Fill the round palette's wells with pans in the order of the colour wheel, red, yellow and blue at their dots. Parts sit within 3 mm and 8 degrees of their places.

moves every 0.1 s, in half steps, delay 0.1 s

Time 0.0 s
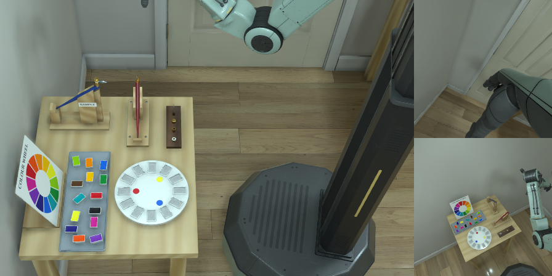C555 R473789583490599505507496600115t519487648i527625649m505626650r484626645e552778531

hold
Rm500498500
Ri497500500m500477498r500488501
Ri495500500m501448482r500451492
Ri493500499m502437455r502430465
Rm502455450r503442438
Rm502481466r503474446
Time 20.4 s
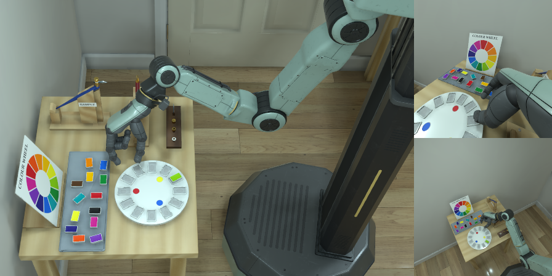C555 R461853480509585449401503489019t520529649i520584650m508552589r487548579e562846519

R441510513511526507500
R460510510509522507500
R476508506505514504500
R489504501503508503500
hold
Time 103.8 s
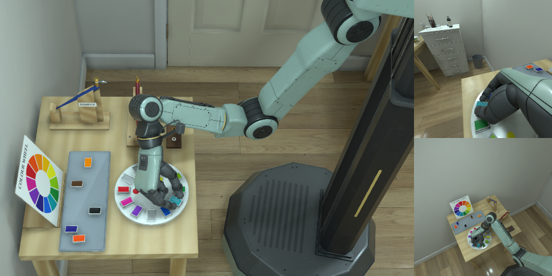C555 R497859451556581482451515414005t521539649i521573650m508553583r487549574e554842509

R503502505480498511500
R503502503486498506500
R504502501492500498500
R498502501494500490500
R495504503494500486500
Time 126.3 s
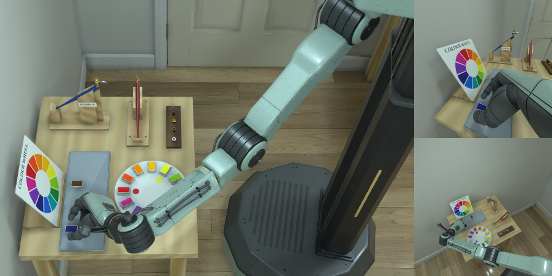C555 R432855428438578492488500599020t520528649i520583650m508552589r487548580e538808461

hold
hold
R500500500500502500500
hold
hold
hold
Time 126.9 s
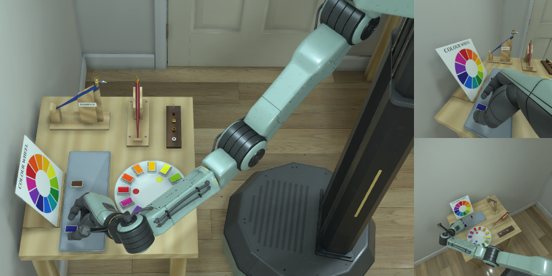C555 R432855428438578493488500599020t520528649i520583650m508552589r487548580e537808461

R497504503t499503500i500497500
R494508507t500506500i501494500
R492512508t500505499i500495499m500500499r500500499
R492514506t500502500i500498500m499500500r500500501
R495518505t500501500i500499500r500500501
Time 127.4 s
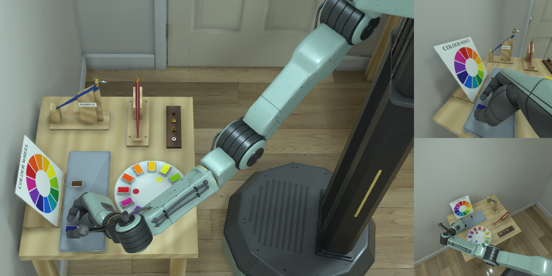C555 R431858429438578493488500599012t520534649i520578650m508552589r487548579e537807461

R499520502t500503499i501497499m500500498r500500498
R500516500t500501500i500499500m500500501r500500499
R500510500
R500506500r500500501
Rr500500501
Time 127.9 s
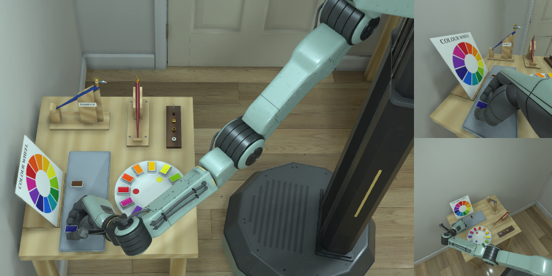C555 R431862430438578493488500599011t520535649i521578650m508552590r487548579e536806461

hold
Rt499500500
Rt499502500i500498500
Rt499505500i500495500
Ri500495500
Rt499505500i500495500
Rt499501499i500498499
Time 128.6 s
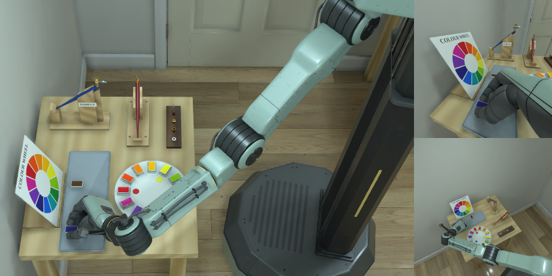C555 R431862429438578492488500599006t520538649i521574651m508552590r487548580e536806461

R499502502t500504499i501496499m500500498r500500498
R499500502m500500496r500500497
R499494502t499505499r500500496
R500484500i500496499m500500496r500500497
R500476500
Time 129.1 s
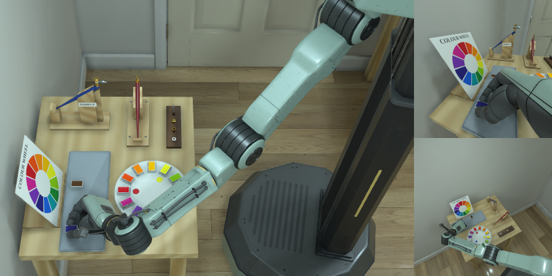C555 R431861430438578493488500599005t520539649i521573650m508553586r487548576e536806461

R500474500500498500500t501504499m500500497r500501498
R504474501501490498500
R511478505499482498500
R516482509499478498500
R520484510499476498500
